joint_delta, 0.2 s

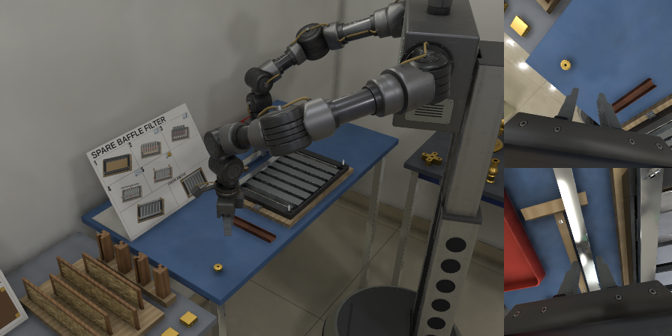R joints 71 10 -108 51 -62 -2 68, 590 -176 884, 0 0 -100, -91 41 0, 30. L joints 81 40 -111 78 -63 -1 -42, 549 377 960, 0 0 -100, 17 -99 0, 35. Torso joints 926. Base. Camera 179 1545 1949, 21 -81 -54, -97 -24 -1

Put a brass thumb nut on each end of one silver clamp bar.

R496498498493505500497500 B500500500
